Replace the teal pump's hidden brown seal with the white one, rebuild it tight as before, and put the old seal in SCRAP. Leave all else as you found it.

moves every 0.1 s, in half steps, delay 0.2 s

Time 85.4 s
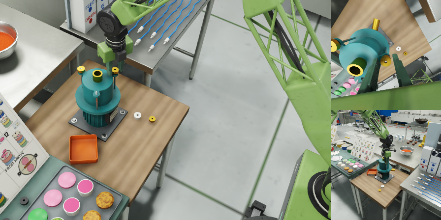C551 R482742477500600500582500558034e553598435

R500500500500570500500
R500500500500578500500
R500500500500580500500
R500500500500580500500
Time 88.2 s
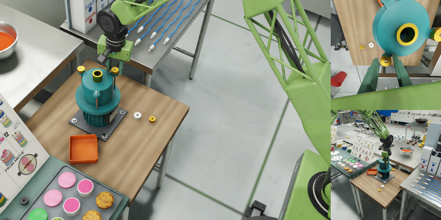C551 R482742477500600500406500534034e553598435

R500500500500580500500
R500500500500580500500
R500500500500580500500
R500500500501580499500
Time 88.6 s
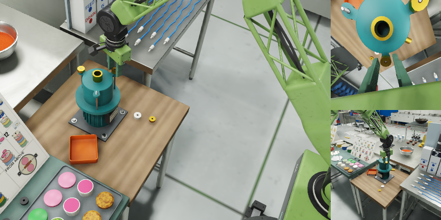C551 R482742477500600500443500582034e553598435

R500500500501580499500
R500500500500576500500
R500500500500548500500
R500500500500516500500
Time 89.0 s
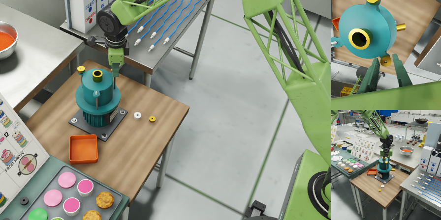C551 R482742477500600500500500600034e553598435

R500500500500502500500
R500500500500500500466
hold
hold
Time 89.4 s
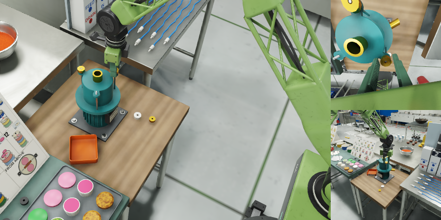C551 R482742478500600500515500599034e553598435

hold
hold
hold
R500500500500496500500
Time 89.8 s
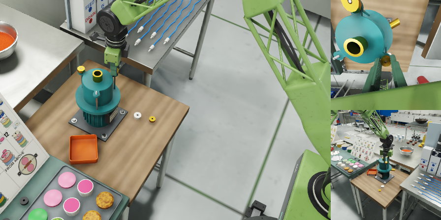C551 R482742477500600500515500599023e553598435

R500500500500470500500
R500500500500438500500
R500500500500424500500
R500500500499422501500
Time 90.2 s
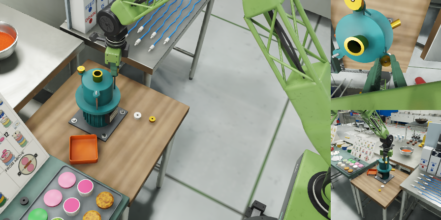C551 R482742477500600500498500600023e553598435

R500500500499422501500
R500500500500422500500
R500500500500420500500
R500500500500420500500
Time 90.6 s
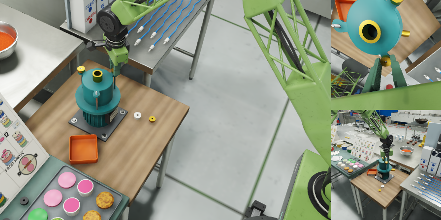C551 R482742477500600500442500582023e553598435

R500500500500422500500
R500500500499422501500
R500500500500422500500
R500500500500420500500
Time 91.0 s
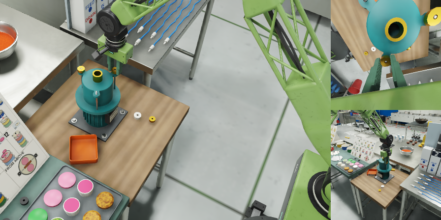C551 R482742477500600500406500534023e553598435

R500500500500420500500
R500500500500422500500
R500500500500422500500
R500500500500422500500
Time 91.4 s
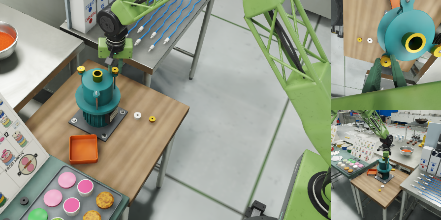C551 R482742477500600500403500475023e553598435

R500500500499420499500
R500500500500420500500
R500500500499422501500
R500500500500422500500
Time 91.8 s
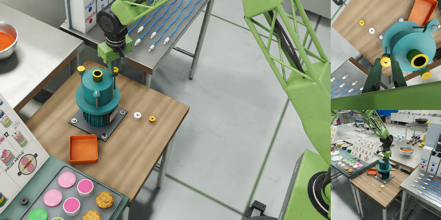C551 R482742477500600500435500424023e553598435

R500500500500422500500
R500500500500422500500
R500500500500420500500
R500500500499420499500
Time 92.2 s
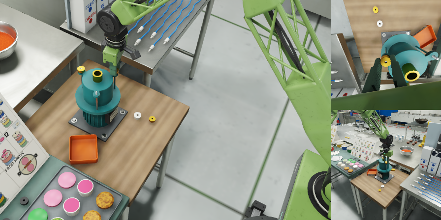C551 R482742477500600500489500401023e553598435

R500500500500422500500
R500500500499422501500
R500500500499420501500
R500502500500420500500
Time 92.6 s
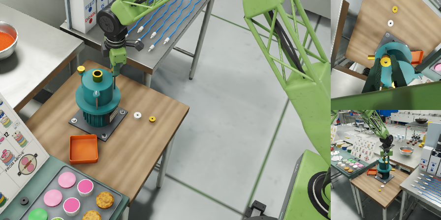C551 R482742477500600500547500412023e553598435

R500502500500422500500
R500502500500422500500
R500502500500422500500
R500502500500422500500
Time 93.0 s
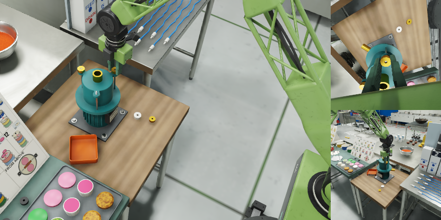C551 R482742477500600500589500455023e553598435

R500502500500420500500
R500502500500420500500
R500502500500422500500
R500502500499422499500
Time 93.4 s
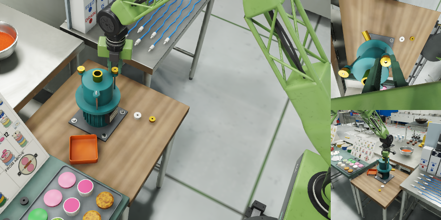C551 R482742477500600500599500514023e553598435

R500502500500438500500
R500502500500470500500
hold
hold
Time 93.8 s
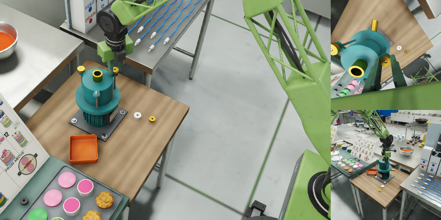C551 R482742477500600500581500559023e553598435

R500502500500502500511
hold
hold
hold
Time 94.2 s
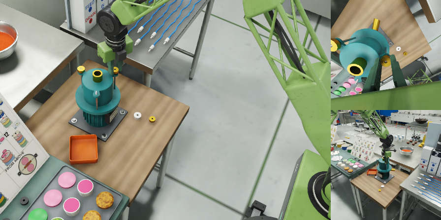C551 R482742477500600500580500560030e553598435

R500498500500502500500
R500498500500514500500
R500498500500532500500
R500500500500554500500
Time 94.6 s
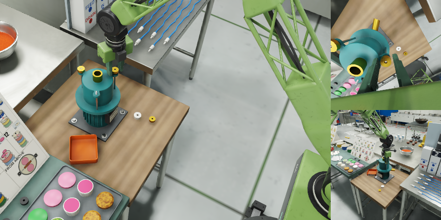C551 R482742477500600500581500558034e553598435

R500500500500570500500
R500500500500578500500
R500500500500580500500
R500500500500580500500
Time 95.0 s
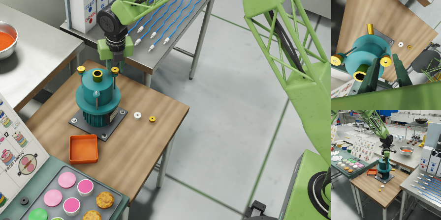C551 R482742477500600500598500518034e553598435

R500500500500580500500
R500500500500580500500
R500500500500580500500
R500500500500580500500
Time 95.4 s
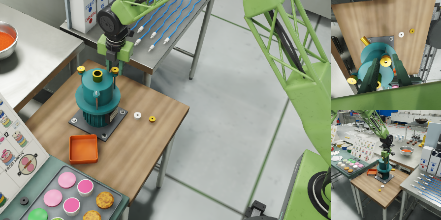C551 R482742477500600500591500458034e553598435

R500500500500578500500
R500500500499578499500
R500500500499580499500
R500500500500580500500
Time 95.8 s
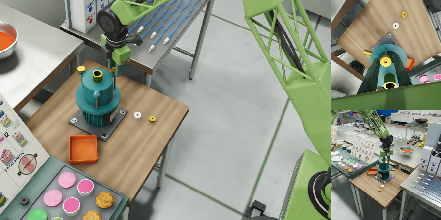C551 R482742477500600500550500414034e553598435

R500500500501580499500
R500500500501580499500
R500502500500580500500
R500500500500580500500
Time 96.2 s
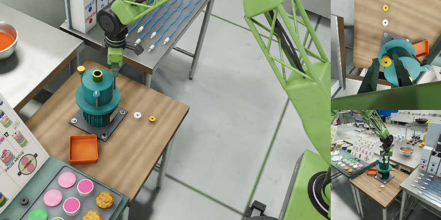C551 R482742477500600500491500400034e553598435

R500500500500580500500
R500500500500578500500
R500500500500578500500
R500500500500580500500
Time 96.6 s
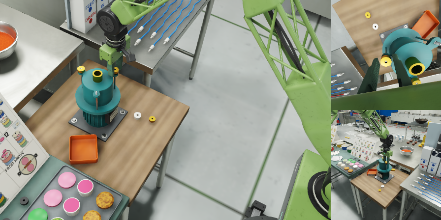C551 R482742477500600500435500424034e553598435

R500500500500580500500
R500498500500580500500
R500500500500580500500
R500500500501580499500
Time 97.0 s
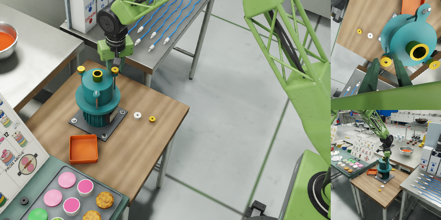C551 R482742477500600500403500474034e553598435

R500500500501580499500
R500500500500578500500
R500500500500578500500
R500500500500580500500
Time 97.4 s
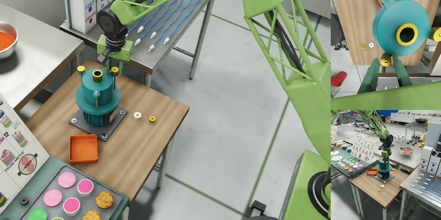C551 R482742477500600500406500535034e553598435

R500502500500580500500
R500500500500580500500
R500500500500580500500
R500500500500580500500
